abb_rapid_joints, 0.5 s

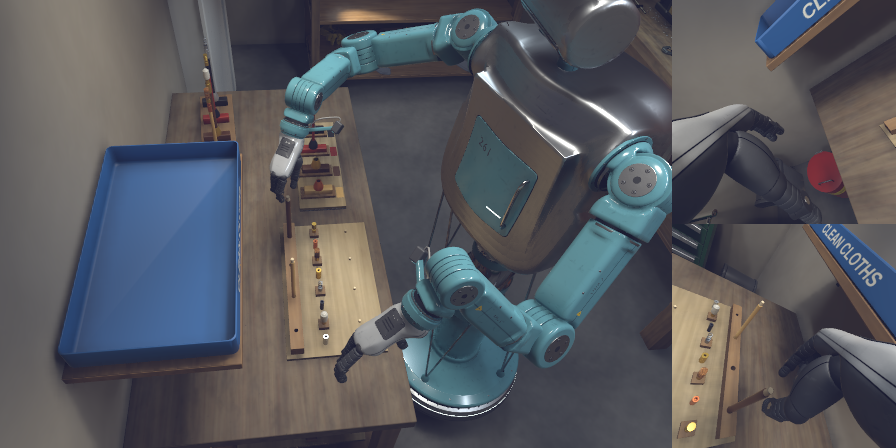R joints 47 52 -46 106 62 -64 5, 500 -232 211, 0 0 -100, 81 59 0, 21, tips 15 21 124, 16 72 125, 6 43 74. L joints 43 17 -10 108 18 -106 15, 537 247 293, 0 0 -100, -100 0 0, 96, tips 15 12 123, 21 -106 124, 4 -106 125. Torso joints 396. Base. Camera 782 552 1104, -30 -56 -77, -90 43 4
T_ROB_R: MoveAbsJ [47.5,51.8,-45.7,105.8,62.1,-64.4,5.2], vmax, fine, tool0;
T_ROB_R: g_MoveTo 21.1;
T_ROB_R: Set_thumb [15.2,21.4,124.4];
T_ROB_R: Set_index [15.5,71.8,125.3];
T_ROB_R: Set_middle [6.4,43.2,74.0];
T_ROB_L: MoveAbsJ [42.7,17.0,-10.1,107.6,17.7,-105.9,14.8], vmax, fine, tool0;
T_ROB_L: g_MoveTo 96.0;
T_ROB_L: Set_thumb [15.2,12.0,123.1];
T_ROB_L: Set_index [21.2,-105.7,124.2];
T_ROB_L: Set_middle [4.1,-106.2,125.3];
Set_torso [396.0];
Set_base [0.0,0.0,0.0];

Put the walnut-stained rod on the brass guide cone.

T_ROB_R: MoveAbsJ [44.2,50.9,-46.8,103.5,59.7,-60.3,3.8], vmax, fine, tool0;
T_ROB_R: g_MoveTo 9.9;
T_ROB_R: Set_thumb [15.3,29.4,124.4];
T_ROB_R: Set_index [15.6,64.2,125.3];
T_ROB_R: Set_middle [6.4,43.9,73.5];
Set_base [-0.1,-0.1,0.0];
